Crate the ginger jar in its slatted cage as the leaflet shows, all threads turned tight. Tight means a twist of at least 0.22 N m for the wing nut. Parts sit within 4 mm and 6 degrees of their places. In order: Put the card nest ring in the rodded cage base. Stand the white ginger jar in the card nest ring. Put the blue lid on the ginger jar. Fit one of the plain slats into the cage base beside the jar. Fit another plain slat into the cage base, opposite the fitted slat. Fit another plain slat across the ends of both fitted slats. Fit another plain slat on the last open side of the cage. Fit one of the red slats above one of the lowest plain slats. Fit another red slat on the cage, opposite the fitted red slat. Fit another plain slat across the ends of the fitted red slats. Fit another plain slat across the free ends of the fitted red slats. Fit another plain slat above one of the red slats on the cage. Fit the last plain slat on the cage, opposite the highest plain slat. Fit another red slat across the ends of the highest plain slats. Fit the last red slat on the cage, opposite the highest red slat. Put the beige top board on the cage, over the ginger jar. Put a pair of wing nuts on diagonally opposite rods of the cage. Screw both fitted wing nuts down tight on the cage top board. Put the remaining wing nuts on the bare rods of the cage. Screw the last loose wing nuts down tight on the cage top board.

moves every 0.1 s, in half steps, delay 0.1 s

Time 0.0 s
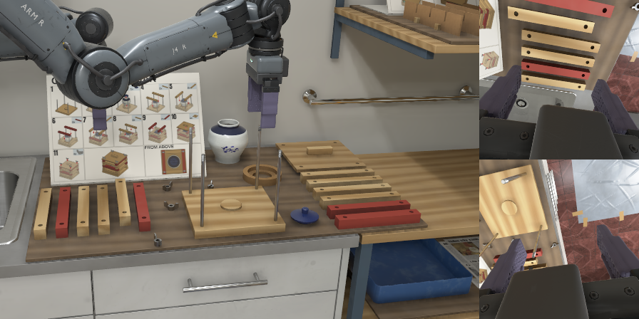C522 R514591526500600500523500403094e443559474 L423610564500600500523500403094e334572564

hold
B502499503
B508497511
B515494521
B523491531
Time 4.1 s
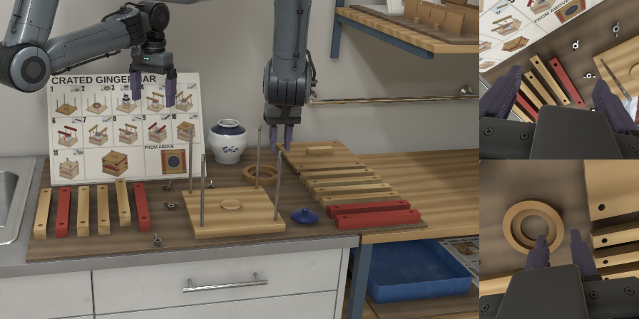C522 R533648628500600503598499521030e527574538 L448610606500600500589500455094e391572538

R500506496
R500498502500500500500
hold
L504502500500500500488
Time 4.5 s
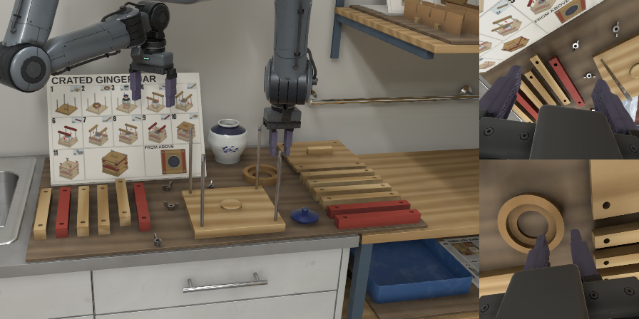C522 R533650627500600500597500523030e527574539 L448610606500600500589500455094e391572538

L526506507500498500500
R500500500 L553512517502496500500
L583520526504496498500
L603526529504494496500
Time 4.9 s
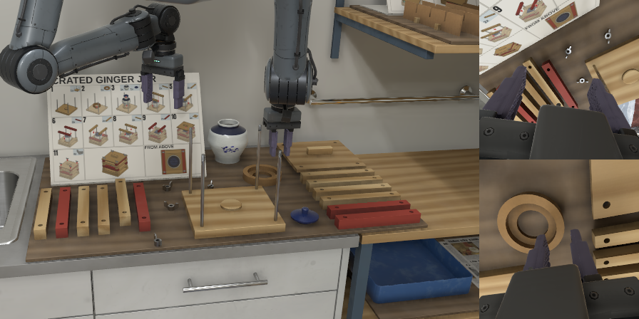C522 R533650626500600500597500523030e527574539 L456612609500600501590501457082e393574543

L613528532504492496500
L612528538504492498500
L601530559504492498500
L582530580504492496500
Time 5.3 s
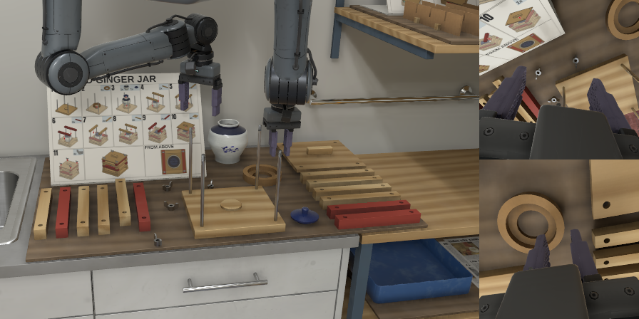C522 R533650626500600500597500523030e527574539 L480619617501600504593501462082e405579561

L559528599504494496500
L541528610504494496500
L530528616504492496500
L527526609504492498500
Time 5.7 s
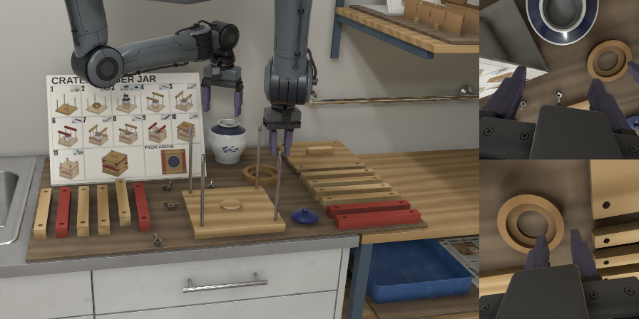C522 R533650627500600500597500523030e527574539 L492625640502600507595500468082e421578575

L522520585504494498500
L515514559
L507508530502500498500
hold
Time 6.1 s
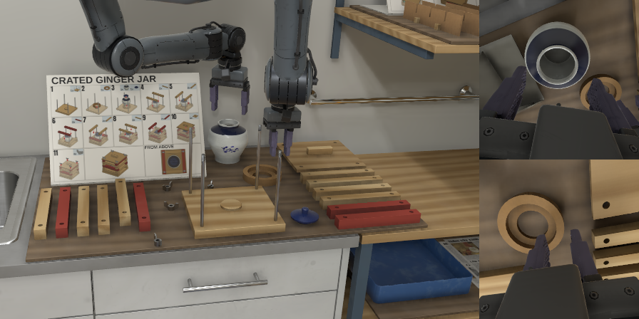C522 R533650627500600500597500523030e527574539 L496629656502600509596500471082e431574587

hold
hold
R500520500
R500542502
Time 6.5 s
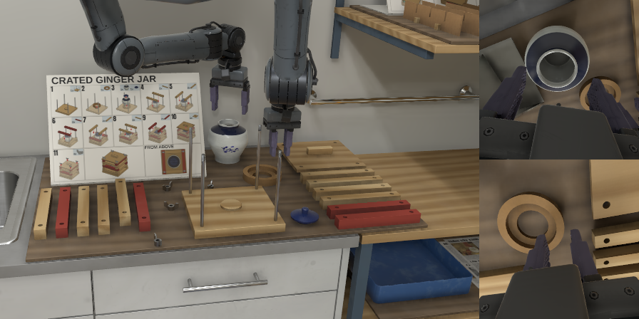C522 R533651627500600500597500523030e527574539 L496629657503599510596500471082e431574587

R500552500
R502550502
R500542502
R500532500500500500470
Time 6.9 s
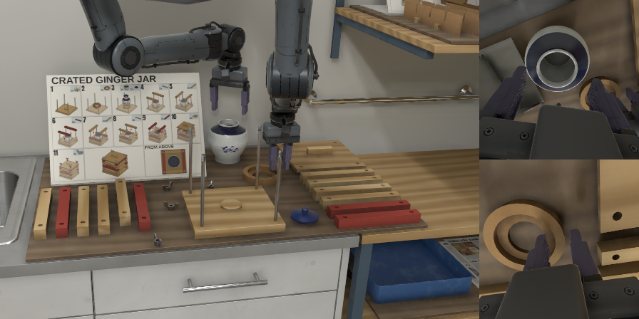C522 R533662627500600500597500523030e528572543 L496629657503599510596500471082e431574587

R500518500
R500504500
hold
hold
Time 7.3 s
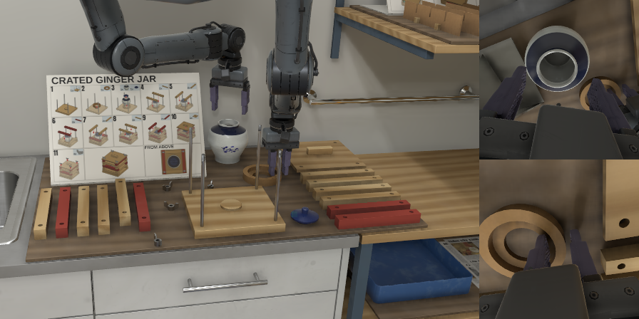C522 R533665627500600500597500523022e528571545 L496629657503599510596500471082e431574587

hold
R500496500
R500472500
R500442498500504500500
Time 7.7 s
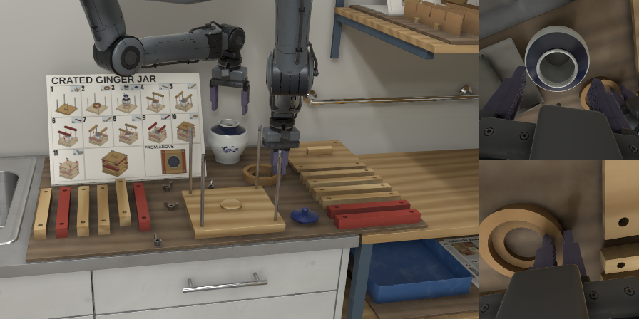C522 R533664627500600500597500523014e528571545 L496629657503599510596500471082e431574587

R498410492500522500500
R495388488500542500500
R491378484498556500500
R491376480498562500500
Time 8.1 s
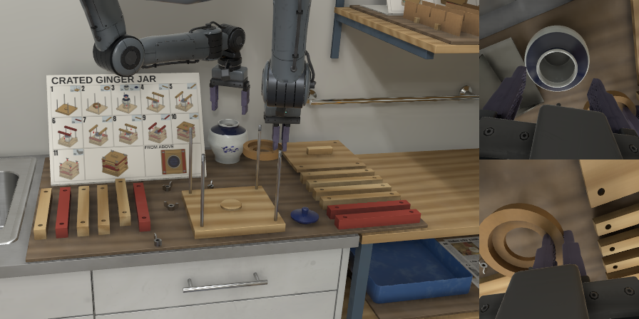C522 R532643625500600501600500501014e526575536 L496629657503599510596500471082e431574587

R491376478498564500500
R487382469498566500500
R475410445498570500500
R464442416498572502500
